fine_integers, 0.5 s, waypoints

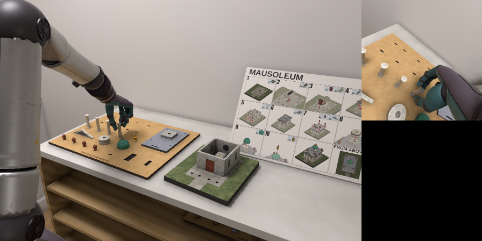R 580 208 63, 0 0 -100, 100 0 0, 21, tips 15 29 124, 23 65 126, 7 65 125, -10 40 66, -22 39 60. Base. Camera -121 -458 486, 79 46 -40, 50 -86 0
57992,20784,6307,22226,22153,40,2114,1490,2885,12418,2345,6507,12569,675,6492,12528,-980,4033,6609,-2159,3893,5964,0,0,0

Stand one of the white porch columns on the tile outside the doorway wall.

57992,20795,6259,22147,22224,35,1104,1490,3285,12418,2349,5790,12576,675,5992,12528,-982,4038,6624,-2141,3889,5962,-4,13,-1
